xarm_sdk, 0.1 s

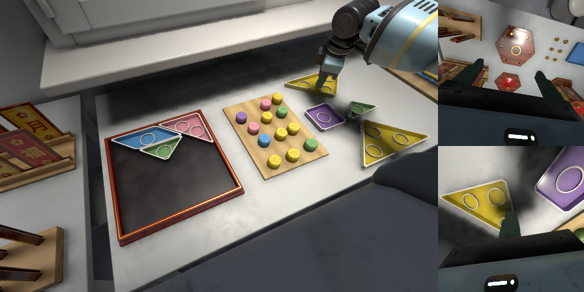R 577 -538 48, 11 -12 -99, -70 70 -17, 0. L 405 560 308, 0 0 -100, 0 100 0, 110. Base. Head -23 55. Camera 211 -28 456, 53 -22 -82, -39 -92 0
right.set_servo_cartesian([577.2, -538.1, 48.4, -170.3, -0.4, -135.1])
right.set_gripper_position(0)
left.set_servo_cartesian([405.2, 560.5, 307.5, -180.0, 0.0, 180.0])
left.set_gripper_position(850)
base.move(0.0, 0.0, 0.0)
head.move(-22.9, 54.9)

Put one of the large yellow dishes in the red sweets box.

right.set_servo_cartesian([581.0, -541.9, 48.5, -170.7, 0.5, -139.1])
right.set_gripper_position(309)
left.set_servo_cartesian([405.2, 560.5, 307.6, -180.0, 0.0, 180.0])
base.move(0.1, -0.1, 0.0)
